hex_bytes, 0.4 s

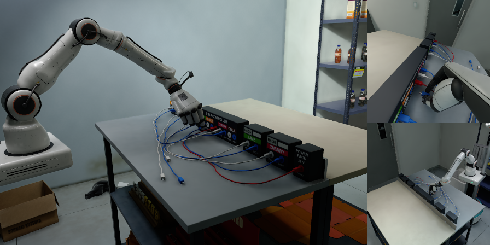R 62 442 1447, 34 92 18, 38 5 -93, 0, tips 22 52 176, 22 83 178, 9 64 89, -14 61 80, -31 60 72. Base. Camera 492, -1 28 96, 100 4 0

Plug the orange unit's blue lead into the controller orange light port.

8B17DA83A7D180386AFFE8008008008008008008018018118037EE8218037FA80F800800800
